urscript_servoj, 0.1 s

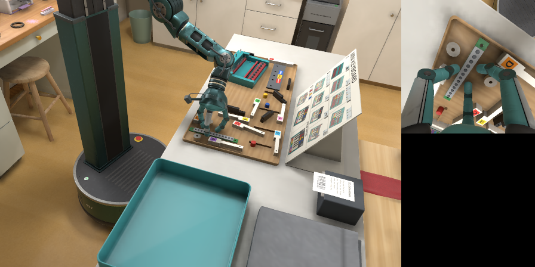R joints -7 26 41 -53 -68 -78, 516 -48 804, 4 -14 -99, -28 95 -15, 40, tips 0 -28 152, 24 14 152, -24 14 152. Torso joints 812. Base. Camera 967 -857 1575, -39 65 -65, 82 56 7
servoj([-0.1248, 0.4597, 0.7111, -0.9176, -1.1901, -1.3640])
rq_move(187)
set_thumb([0.000, -0.028, 0.152])
set_index([0.024, 0.014, 0.152])
set_middle([-0.024, 0.014, 0.152])
set_torso([0.812])
set_base([0.000, 0.000, 0.0000])

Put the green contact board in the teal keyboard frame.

servoj([-0.1251, 0.4634, 0.7003, -0.9198, -1.1869, -1.3585])
rq_move(191)
set_thumb([0.000, -0.026, 0.152])
set_index([0.022, 0.013, 0.152])
set_middle([-0.022, 0.013, 0.152])
